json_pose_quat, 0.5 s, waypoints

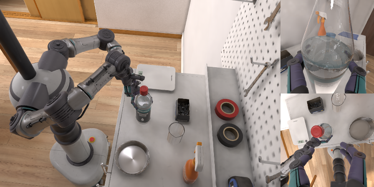R 385 -1 294, 25 13 -96, -9 -98 -15, 50, tips 0 -31 96, 8 30 97, -8 30 97. L 427 25 139, 56 -81 -17, -82 -57 0, 63, tips 0 36 97, 8 -38 97, -8 -39 97. Camera 462 -508 997, -5 57 -82, 99 11 1
{"right": {"position": [0.385, -0.001, 0.294], "rotation": [0.071, -0.988, 0.055, -0.123], "gripper": 0.050, "thumb": [0.000, -0.031, 0.096], "index": [0.008, 0.030, 0.097], "middle": [-0.008, 0.030, 0.097]}, "left": {"position": [0.427, 0.025, 0.139], "rotation": [0.299, 0.679, -0.355, 0.569], "gripper": 0.063, "thumb": [0.000, 0.036, 0.097], "index": [0.008, -0.038, 0.097], "middle": [-0.008, -0.039, 0.097]}}

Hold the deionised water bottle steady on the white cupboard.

{"right": {"position": [0.385, -0.002, 0.295], "index": [0.008, 0.031, 0.097], "middle": [-0.008, 0.031, 0.097]}, "left": {"position": [0.389, 0.001, 0.139], "rotation": [0.324, 0.664, -0.384, 0.554], "gripper": 0.047, "thumb": [0.000, -0.002, 0.086], "index": [0.008, -0.003, 0.091], "middle": [-0.008, -0.003, 0.091]}}
